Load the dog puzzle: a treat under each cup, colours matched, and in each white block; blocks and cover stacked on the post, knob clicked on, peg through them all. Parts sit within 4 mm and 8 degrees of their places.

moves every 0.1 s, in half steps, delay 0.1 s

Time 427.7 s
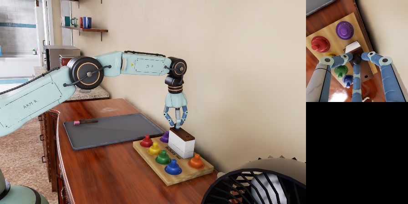C518 R530599480514599508589491455026t500479646i519511647m482510646e446542433

Ri502501500
R500500500t500494500i505503500m495504500
R500490500t500493501i505503500m495504501
R496476502
R478462509500498500500t500498500m497501500
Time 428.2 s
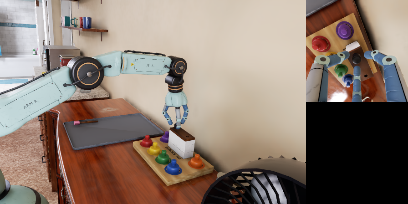C518 R530598480514599508589491454042t500470647i525514647m475515647e446542433

R457456520498494499500
R428466533496480499500
R404482545494466501500
R392494551493456500500
R389498552490448500500
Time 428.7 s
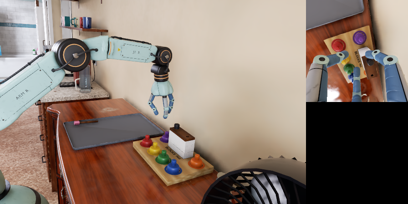C518 R512590489513599508596489472045t500469646i527515647m473515646e434529435

R389498552492442501500
R390500553492438501500
R394500551492436501500
R397500548490434503500
R400500547490434503500
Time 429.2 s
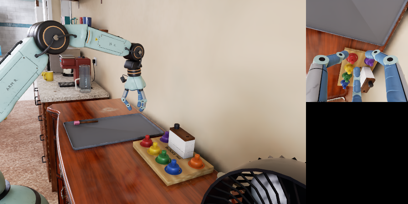C518 R482590503510599506595489530045t500469646i527515647m473515646e416517439

R402498547493434502500
R404498545493434502500
R404500545493436502500
R402502547493436502500
R401500548495434504500
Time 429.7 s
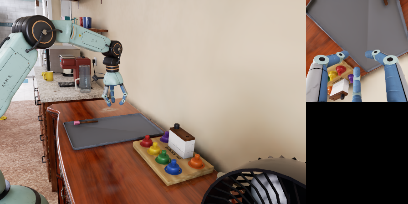C518 R454590515506600503559494581045t500469646i527515647m473515646e404514443

R398498549495434504500
R393500550495434504500
R390500550496438505500
R390502553496442505500
R390512553498446503500
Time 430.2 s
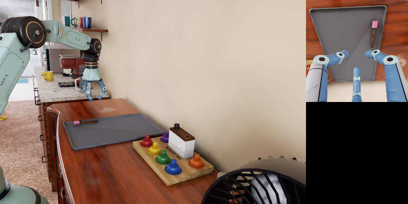C518 R425590529502600501502499600045t500469646i527515647m473515646e393515449

R398530549499452504500
R424562535499466504500
R453590522500480503500
R478596509500490503500
R494586501
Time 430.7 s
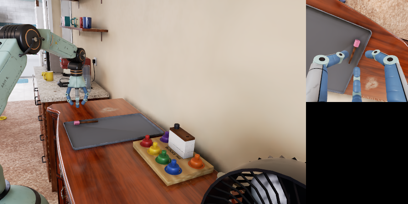C518 R404605539500600500468500595045t500469646i527515647m473515646e384521457

R501564498
R501542498
R500518500501500498500
R500506500
hold
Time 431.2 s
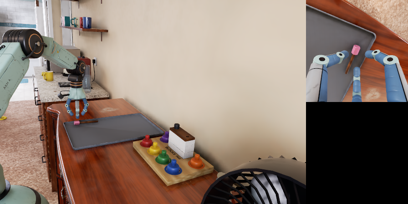C518 R404618539500600500468500595045t500469646i527515647m473515646e385525461

hold
R501516498
R500532497
R500538497
R501536498
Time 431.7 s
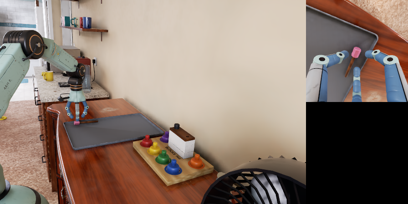C518 R404622539500600500468500595045t500469646i527515647m473515646e385526461

R501532498
R500524500
R500514500
hold
hold
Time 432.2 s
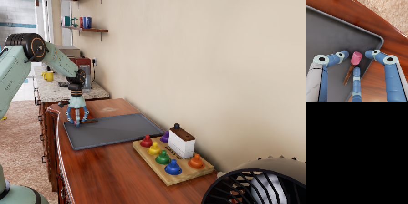C518 R404629538500600500468500595045t500469646i527515647m473515646e385528463

hold
Rt500511500i490494500m510495500
hold
Rt500512500i489494500m510494500
Rt500511500i490494500m510494500
Rt500502498i496497497m502498498
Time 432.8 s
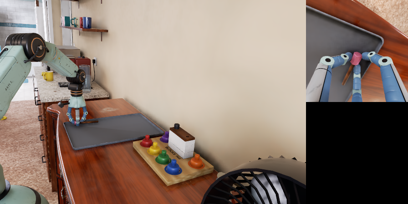C518 R404629538500600500468500595025t500480647i518511648m482510647e385528463

Rt500505496i492494494m505497496
Rt500509494i490491492m507494494
Ri493493495m506495496
Rt500512495i495492497m505494497
Ri498492498m503494498
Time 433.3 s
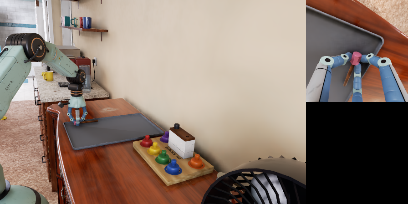C518 R405629538500600500468500595018t500480646i511509644m487509644e385528463

Rt500511495
hold
R500498500i498491497m502493498
R500494500
R500492500i499490498
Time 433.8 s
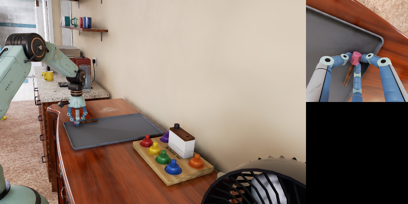C518 R405628538500600500468500595018t500479646i512509644m487509644e385528463

hold
hold
Rt500512495i499491498m500494499
hold
Rt500502500i498498500m502497500
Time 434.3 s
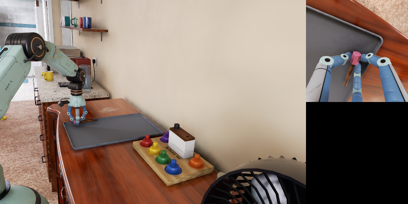C518 R405628538500600500468500595018t500479646i512508645m487508644e385528463

Rm502496500
hold
Rm501497500
Ri499498500
hold
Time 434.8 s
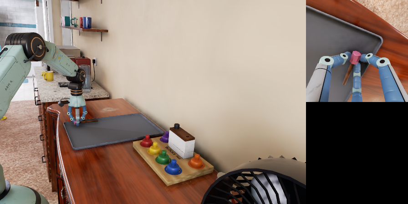C518 R405628538500600500468500595019t500477648i512509646m487508646e385528463

hold
hold
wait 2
R500474500t500503499
R500450500
R500446500t500503500m501497500
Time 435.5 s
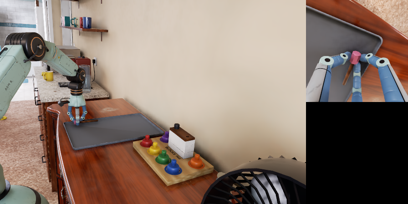C518 R404626538500600500468500595019t500477648i512509646m487508646e385527462

R500458500
R500476500i499498500m502497500
Rt500503499
hold
hold
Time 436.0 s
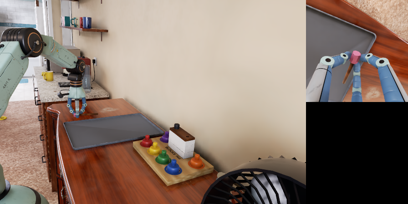C518 R405616538500600500468500595019t500476649i512508647m487507647e385524460

R503492502500502500500
R508484503503504502500
R518470503505510506500
R532456501508516509500
R546444499512524511500
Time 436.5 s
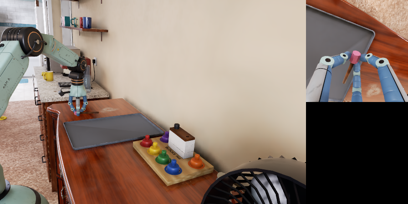C518 R406613539498600502472497596019t500476649i512508647m487507647e386523459

R558432499515530516500
R571424496516536522500
R580422490518538523500
R584424485518540523500
R585426484516538525500
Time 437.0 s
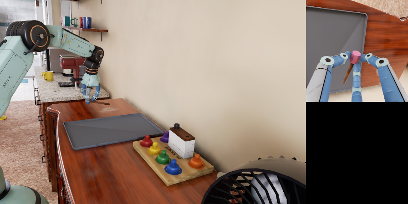C518 R423594538484597519502481598019t500476649i512508647m487507647e396517450

R587430480518538526500
R591436476518538526500
R593440470520536527500
R594446468520536527500
R596452465520534527500
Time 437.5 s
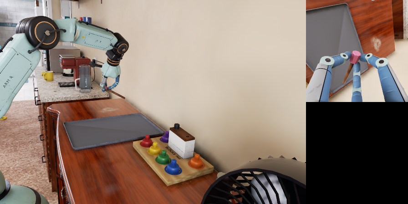C518 R446575532472586542542471586019t500476649i512508647m487507647e408514440

R597460460518532526500
R598466456518532526500
R599470452520532527500
R597478448520530527500
R596484445518528526500
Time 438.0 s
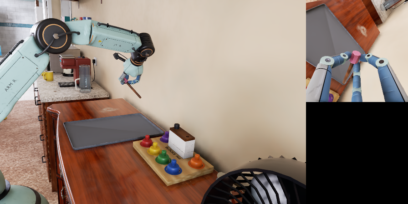C518 R473563522469569566573473563019t500476649i512508647m487507647e422516431

R597492440518526526500
R594496438519526524500
R593500432520526523500
R589506432519524522500
R587512428518524523500
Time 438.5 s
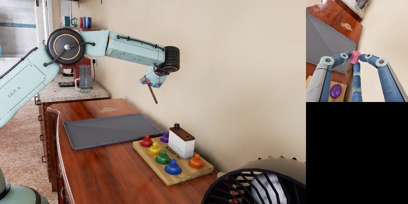C518 R499560506474548583591484538019t500476649i512508647m487507647e437522421

R582514427519522522500
R580516423520522520500
R574520421520522520500
R572524417518522519500
R570528417518520519500
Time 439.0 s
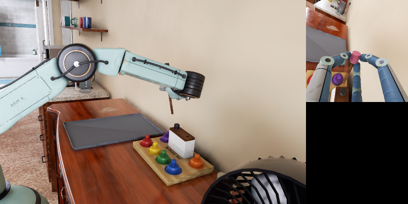C518 R522563485485528595599499516019t500476649i512508647m487507647e449531409

R562532421517518518500
R552534427515518516500
R540530440513514512500
R529528454510510510500
R519520472505506506500
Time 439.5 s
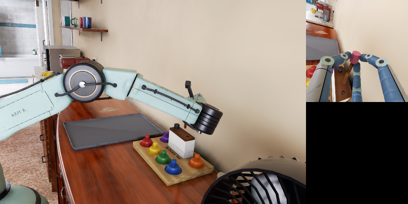C518 R538571465497512599599513501019t500476649i512508647m487507647e457541398

R511514486502504504500
R505508494
hold
hold
hold
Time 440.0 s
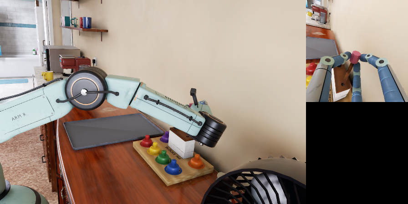C518 R542574460500509600599517498019t500476649i512508647m487507647e459544395

R498506499503500500500
R497514498
R498514499503500500500
R499510502
R500510503
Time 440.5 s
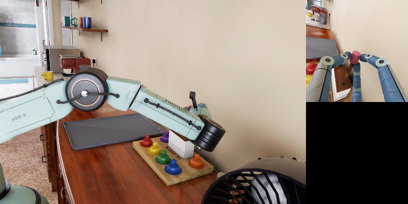C518 R541577460500507600599517498019t500476649i512508647m487507647e459545395

R500510503
R500510500
R498510499
R500508500
hold
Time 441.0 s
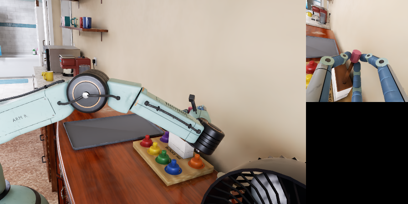C518 R541579460500507600599517498017t500476649i512508647m489506647e460546396

R500502500
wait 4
R502500501
R503500502
hold
hold
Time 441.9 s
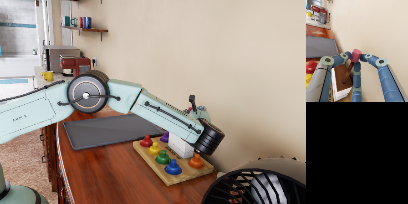C518 R541579461500507600599517499017t500476649i512508647m490506646e460546396

hold
Rt500502500i499499500m500499500
Rt500499500i500499500m500499500
Rt500498500i502501500m498501500
Rt500496500i504502500m496502500
Rt500491499i511506500m487508500
Rt500495498m488507500
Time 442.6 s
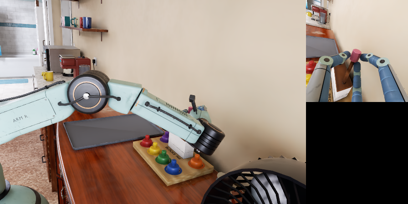C518 R541579461500507600599517498023t500473649i514510647m487508646e460546396

Rt500501498m491505500
Rt500504499i504501500
hold
Rt500502500
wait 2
R502498491
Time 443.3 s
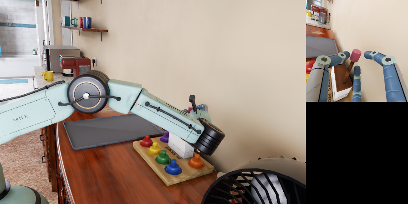C518 R541579461500507600599517498038t500473647i524514647m477514646e460546396

R502494474
R501492466
R500490467
R500492477
R500498490
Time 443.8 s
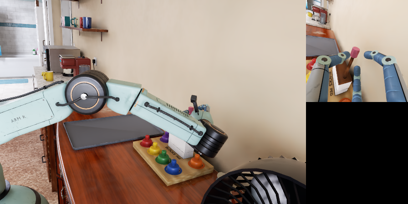C518 R542578455500507600599517498038t500473647i524514647m477514646e460546392

hold
hold
hold
R484508495493514510500
R469516492486530519500
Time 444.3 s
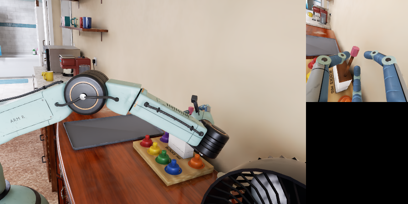C518 R542578453502508600598518497038t500473647i524514647m477514646e460546392

R461520496482542524500
R465526504481550528500
R472530511482552531500
R476532515486554529500
R481534518488556526500
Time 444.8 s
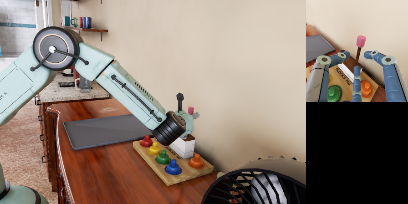C518 R534585453539527588580537453038t500473647i524514647m476514646e442520396

R485538516489556524500
R490542513493548520500
R496544509496536515500
R501538506497522508500
R500526503
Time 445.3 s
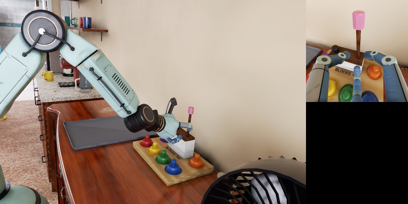C518 R532596456566540564546546424038t500473647i524514647m476514646e430511406

R502514501
hold
hold
hold
R505498504
R511498506
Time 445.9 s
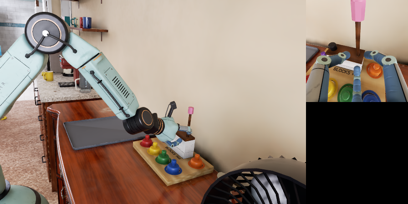C518 R533599457567541562545545423038t500473647i524514647m476514646e431513407

R511500506
R508500503
R503500502
R502500501
R502500501
hold
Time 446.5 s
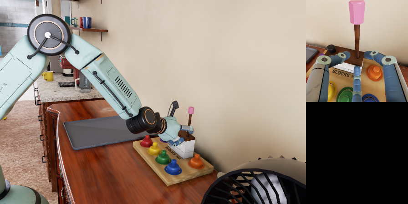C518 R535599458567541562545545423038t500473647i524514647m476514646e432514408

hold
hold
R497500498
R494500495
R492498494
R491500496
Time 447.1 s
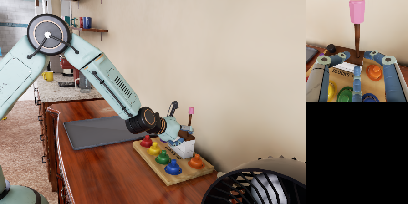C518 R534599457567541562545545423038t500473647i524514647m476514646e432513408

hold
hold
R500500500
hold
R500496500t500504500i496498500m504498501
R500480500499500502500t500510497i488493495m511493496
